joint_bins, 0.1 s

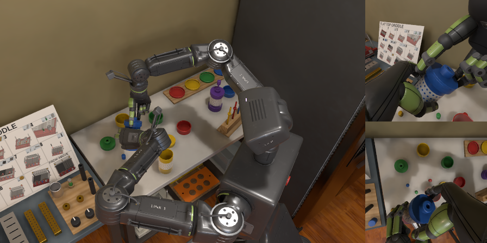R joints 117 19 -113 74 120 -82 116, 525 -43 1097, -24 60 -76, 31 -70 -65, 86, tips 16 -1 125, 24 102 125, 6 97 125, -10 41 59, -22 40 54. L joints 96 25 -98 115 38 -80 135, 519 -10 1045, 32 -46 -83, -89 -44 -10, 51, tips 16 -11 125, 24 -77 125, 5 -78 125, -10 -43 56, -22 -42 51. Torso joints 443. Base. Camera -28 694 2148, 28 -60 -75, -88 -48 5

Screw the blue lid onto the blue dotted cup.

129 142 128 150 112 155 106 219 127 128 128 128 125 127 128 128 128 128 129 131 128 128 130 128 135 131 120 150 149 104 97 128 128 128 128 128 128 128 128 128 128 128 128 128 128 128 128 128 128 128
